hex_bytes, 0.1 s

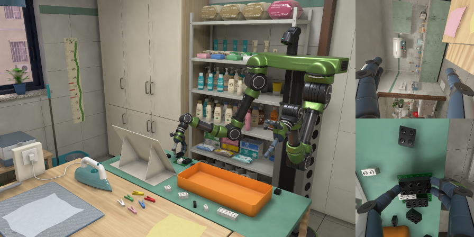R 9 783 1783, 0 100 1, 64 -1 77, 57, tips 0 -36 144, 12 38 147, -12 38 147. L 379 433 1132, -69 0 -73, 0 100 0, 126, tips 0 75 145, 12 -74 147, -12 -74 147. Base. Camera 840, 0 29 96, 100 0 0

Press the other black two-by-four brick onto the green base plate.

804800863800800800AA1800800800800800800800800800800800800800800800000800800800800800800800800800800800800
